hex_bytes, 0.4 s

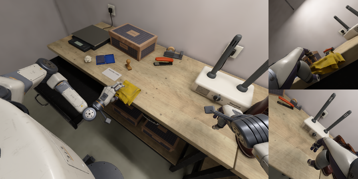R 362 478 228, 4 100 8, 55 -9 83, 34, tips 15 22 125, 24 71 125, 6 71 125, -10 40 66, -21 39 60. L -68 595 476, 53 50 69, -30 87 -40, 64, tips 15 -7 124, 24 -86 125, 6 -86 125, -10 -40 66, -22 -39 60. Base. Camera 1510, 2 77 64, 100 -3 0

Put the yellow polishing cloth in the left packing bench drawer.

800800800800800800A7080080080080080080080080080080080080080080080080070F773800800800552800800800800800800800800800800800800800800800800800800
